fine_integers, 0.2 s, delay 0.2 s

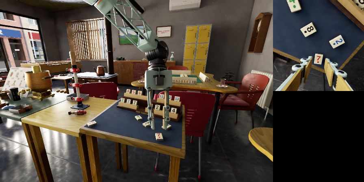R 752 -636 60, -35 -13 -93, 34 -94 0, 42. Base. Camera 238 -716 370, 90 33 -29, 34 -94 -1
75215,-63560,6040,29753,5140,-5797,4154,0,0,0

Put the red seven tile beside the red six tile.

74896,-63692,3966,29758,5140,-5817,4169,6,3,0
